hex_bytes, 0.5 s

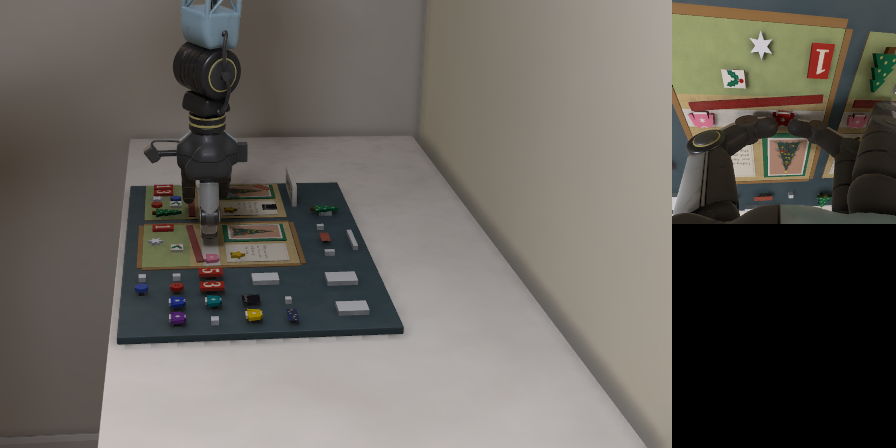R -197 663 1770, -1 100 7, -14 -7 99, 11, tips 0 -20 158, 30 119 162, 0 14 160, -30 124 157. Camera 1542, 1 34 94, 100 -3 0

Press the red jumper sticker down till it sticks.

7FD802827800800800FFF80085F7FA8008008008007BA801800800800
